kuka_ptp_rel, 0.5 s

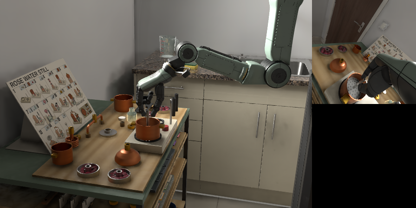R joints -18 -5 116 1 -69 -2, 521 169 1006, 7 3 -100, 94 33 8, 6, tips 19 38 149, 21 74 150, 8 53 85, -14 48 78. Torso joints 838. Base. Camera 173 1445 1504, 23 -91 -33, -97 -24 1

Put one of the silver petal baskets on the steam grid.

PTP_REL {A1 -1.70, A2 1.65, A3 2.52, A4 -1.22, A5 -4.16, A6 1.73}
GRIP(13.0)
SET_thumb({thumb_x -0.3, thumb_y -6.5, thumb_z 0.8})
SET_index({index_x -0.5, index_y 6.1, index_z 0.7})
SET_middle({middle_x 0.0, middle_y -0.4, middle_z 2.6})
SET_ring({ring_x 0.0, ring_y -0.2, ring_z 1.1})
